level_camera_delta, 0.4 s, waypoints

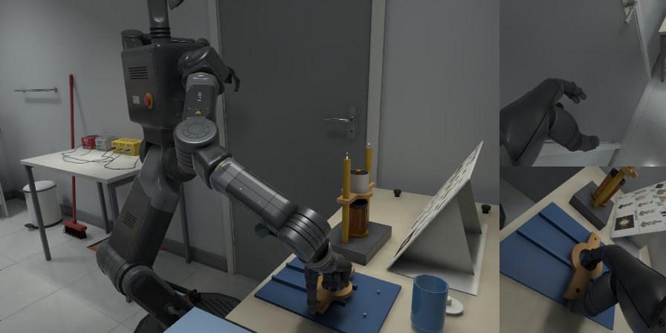R 130 469 640, 0 100 -1, 59 1 80, 61, tips 15 9 125, 23 84 125, 6 85 125, -10 40 58, -21 41 52. L -110 85 1702, 0 100 0, -92 0 -38, 70, tips 15 -4 124, 24 -89 126, 6 -90 126, -10 -40 66, -22 -39 59. Base. Camera 503, -1 27 96, 100 5 0

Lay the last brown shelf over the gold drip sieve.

R510440510500501500486t500522497i500489499m499489498r500500500l500500499 L500500500500500500501t500500500i500500500m500500500r500500499l500500500 B500500501
